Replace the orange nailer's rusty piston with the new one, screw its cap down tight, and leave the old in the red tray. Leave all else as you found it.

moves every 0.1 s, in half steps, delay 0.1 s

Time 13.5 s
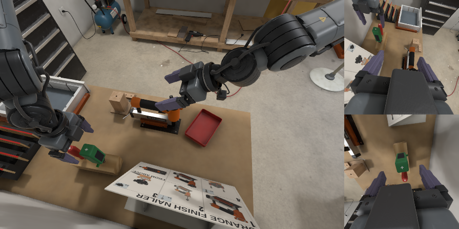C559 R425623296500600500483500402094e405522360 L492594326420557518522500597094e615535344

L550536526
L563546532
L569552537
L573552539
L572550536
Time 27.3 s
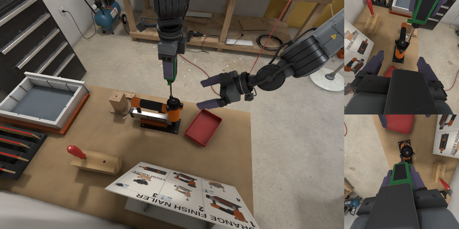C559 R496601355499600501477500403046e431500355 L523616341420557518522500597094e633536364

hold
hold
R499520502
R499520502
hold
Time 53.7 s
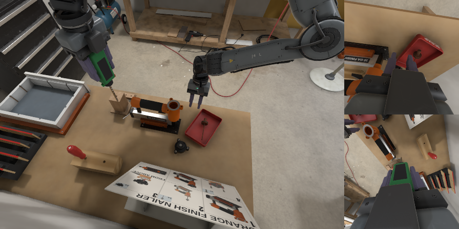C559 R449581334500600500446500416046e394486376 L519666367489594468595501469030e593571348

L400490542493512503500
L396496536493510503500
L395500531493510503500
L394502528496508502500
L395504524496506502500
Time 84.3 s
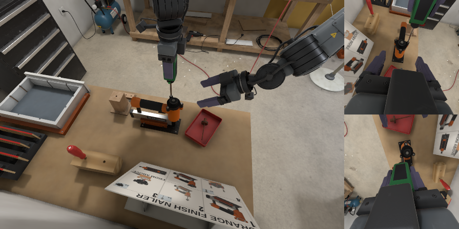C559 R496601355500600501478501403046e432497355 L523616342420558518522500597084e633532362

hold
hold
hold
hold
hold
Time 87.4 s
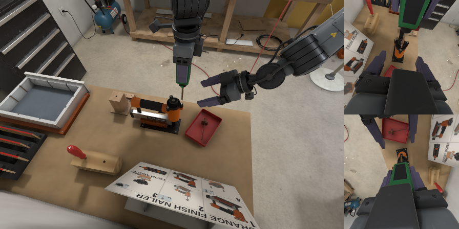C559 R507596346500600500478500403046e441494355 L523616342420558518522500597084e633532363

hold
R498508499
R498518499
R500522500
R500520500
R500518500
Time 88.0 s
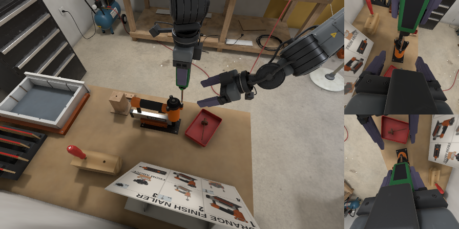C559 R507600346500600500478500403046e441497354 L523616342420558518522500597084e633532363

R500516500
R500516500
hold
hold
R499518502
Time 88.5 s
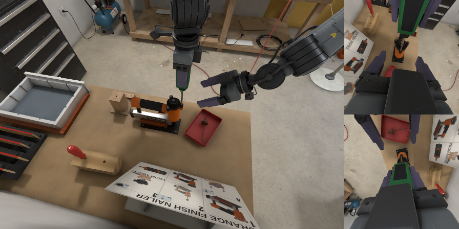C559 R507601345500600501478501403046e442498354 L523616342420558518522500597084e633532363

hold
hold
hold
hold
hold
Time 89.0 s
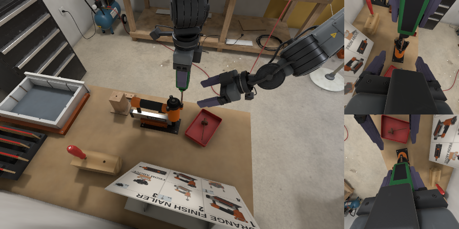C559 R507601345500600501478501403046e442498354 L523616342420558518522500597084e633532363

hold
hold
hold
R500516500
hold
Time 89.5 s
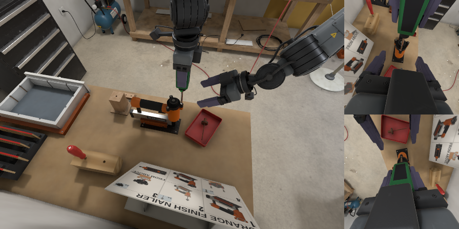C559 R507601345500600501478501403046e442498354 L523616342420558518522500597084e633532363

R499516502
R499516502
hold
hold
R500516500
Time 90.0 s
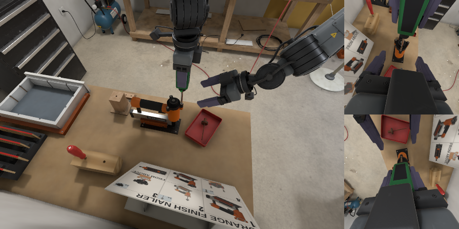C559 R507601345500600501478501403046e442498354 L523616342420558518522500597084e633532363

hold
hold
R499516502
hold
hold
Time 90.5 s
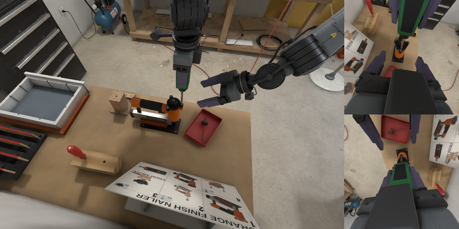C559 R507602345500600501478501403046e442498354 L523616342420558518522500597084e633532363

hold
R500514500
hold
hold
hold
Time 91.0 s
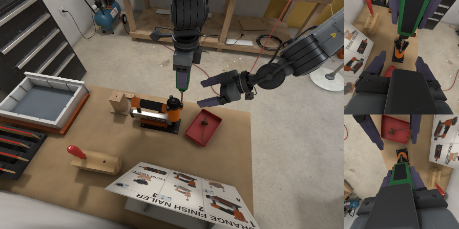C559 R507602345500600501479501402046e442498354 L523616342420558518522500597084e633532363

hold
hold
hold
R500506500499502502500
R500498500498500499500
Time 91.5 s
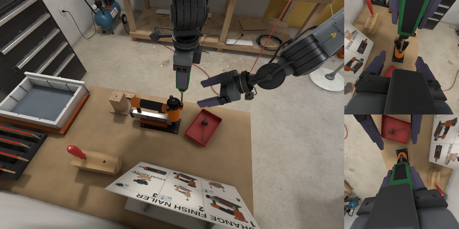C559 R507602345500600501480501402046e442498354 L523616342420558518522500597084e633532363

R499490502498498499500
R500480500
R504460498500502500500
R510454497502506501500e509470509
R525468496502506501500e523480506
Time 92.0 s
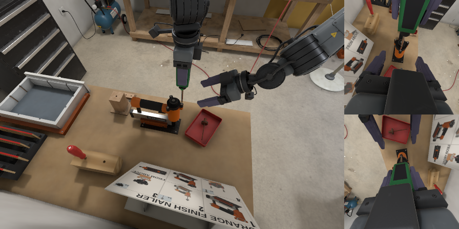C559 R508595345500600500479500402046e441494355 L523616342420558518522500597084e633532363

R537486492e535494503
R525496496
hold
R498500499
hold
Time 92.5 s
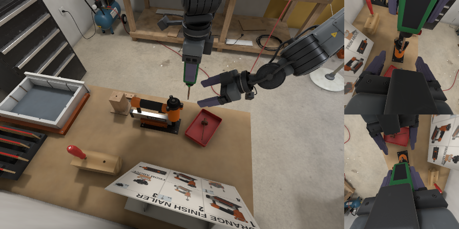C559 R513593344500600500477500403046e446493356 L523616342420558518522500597084e633532363

hold
hold
R500498500 L482484502501500498500
L463466503501500496500
L453456504499500494500
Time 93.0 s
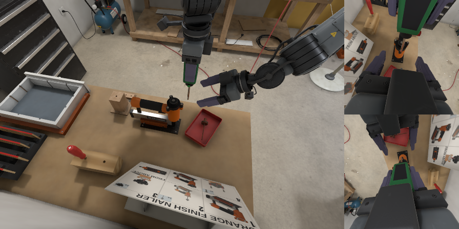C559 R513593344500600500477500403046e446493356 L519612343421559518522500598084e632531361

L454456506499500494500
L461464499498500496500
L471474489
L483486483
L492496480
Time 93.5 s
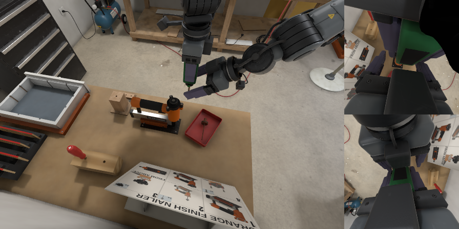C559 R513593344500600500477500403046e446493356 L510604342423561517522500598085e628530356

hold
L499500494
hold
hold
R474496506500500500500 L503502507
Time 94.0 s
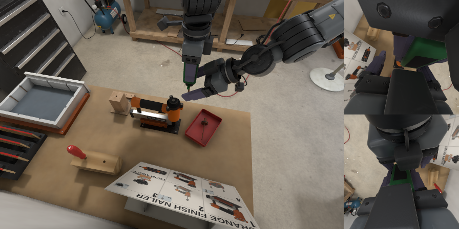C559 R513593344500600500477500403046e446493356 L509604340423561518522500597085e627530355

R443494511 L506500512
R413492512 L522500511
R401492506e409484514 L540498502
R398496484e410486520 L554496497500500503500
R402502458e422494521 L559496496501500506500
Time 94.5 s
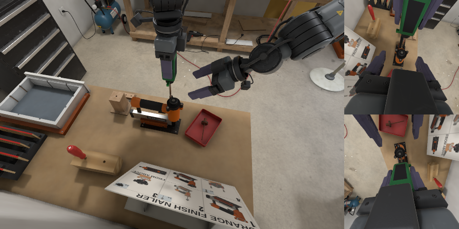C559 R487592344500600500477500403046e425490359 L519603341422560517522500598084e633529362

R412508438502498501500e437502517 L564496496
R420508426e455504512 L562496495502500504500
R423510421499498502500e463504511 L553496494
R423510421e470508508 L541498494500502503500
R422512423e477510505 L521498498
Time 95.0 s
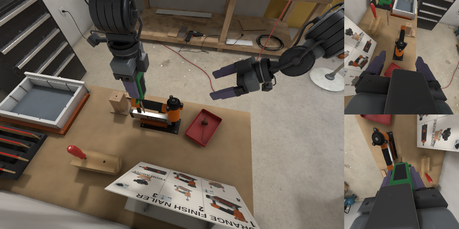C559 R465596324500600501479500402046e412492362 L534602340420558518522500597084e639526373

R421516425500498500500e480512503 L506498499500500500500
R420526429e486518500
R420536433e490522497
R422546440497500500500e485542494
R422554447e483556493 L500500500
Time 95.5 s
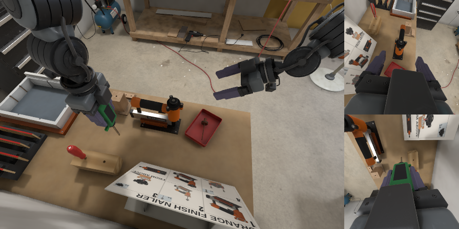C559 R443606306500600501480501402046e408499362 L534602340420558518522500597084e640526374

R423562453499498502500e486564492
R427566458e490564493
R436566462e496566492
R448566470e503566492
R470558484
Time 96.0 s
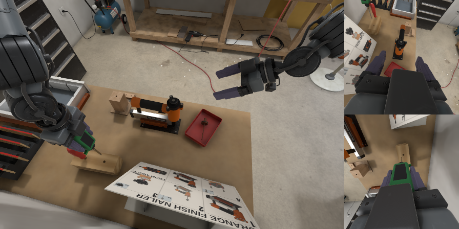C559 R426622297500600500481500402046e406518359 L534602340420558518522500597084e640526374

R492546494
R502524497
hold
hold
hold
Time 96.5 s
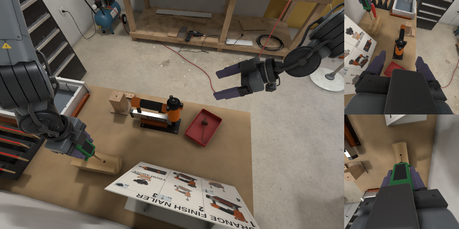C559 R425629296499600500481500402046e408523359 L534602340420558518522500597084e640526374

R503514502
R505530503
R505532503
R501524498
R500522497
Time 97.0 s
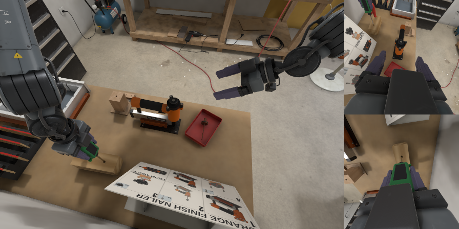C559 R426636296500600500481500402046e409527358 L534602340420558518522500597084e640526374

R500526500e504530501
R499538502e508538503
R500546500e516538499
R500546500e520534499
R500540500e520530499
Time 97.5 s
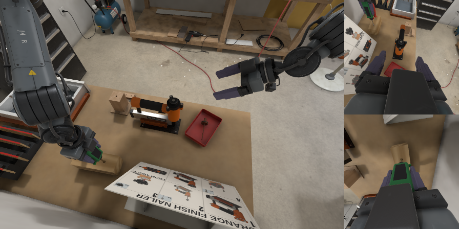C559 R425648297499600500481500402046e413537358 L534602340420558518522500597084e640526374

R500532500e517524500
R500524500e513520499
R500512500e507510500
Re503502500
hold
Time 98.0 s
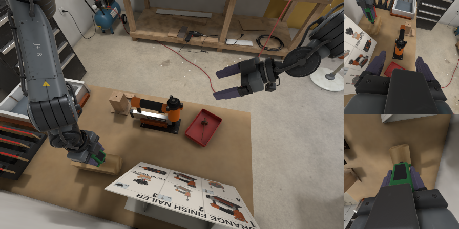C559 R425652296499600500481500402046e416541358 L534602340420558518522500597084e640526374

hold
R500502500500500500524
hold
hold
hold
hold
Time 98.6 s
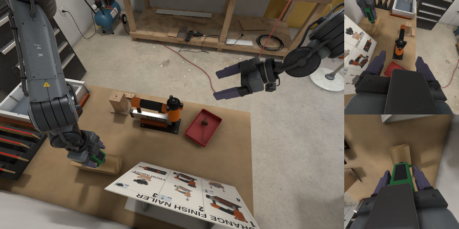C559 R425652297499600500481500402070e417541358 L534602340420558518522500597084e640526374

hold
R500486500
R500464500
R500438500
R500416503
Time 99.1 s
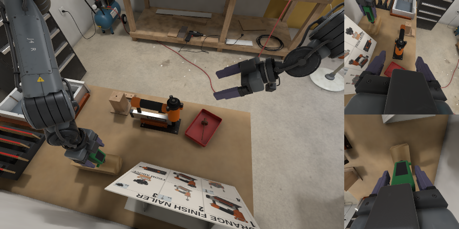C559 R426642297499600500481500402070e412535358 L534602340420558518522500597084e640526374

R502406514
R506408533501500498500e443428518
R510418551e442432527
R512430562
R513442558
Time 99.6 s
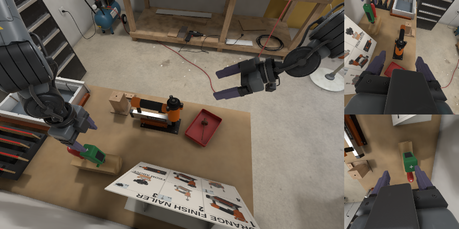C559 R428621307500600500481500402070e397517365 L534602340420558518522500597084e640526374

R511458547
R506474529
R504490512
hold
hold
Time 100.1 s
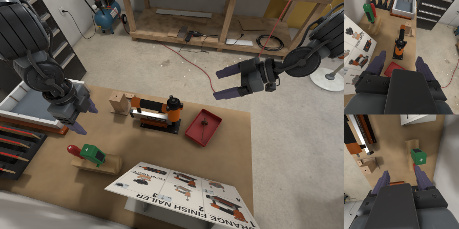C559 R429615313500600500481500402070e392513368 L534602340420558518522500597084e640526374

hold
hold
hold
hold
hold
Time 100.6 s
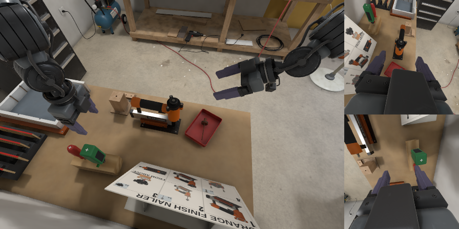C559 R429615313500600500481500402070e392514368 L534602340420558518522500597084e640526374

hold
hold
hold
hold
hold
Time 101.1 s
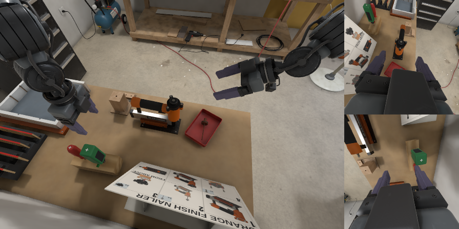C559 R429615313500600500481500402070e392514368 L534602340420558518522500597084e640526374

done
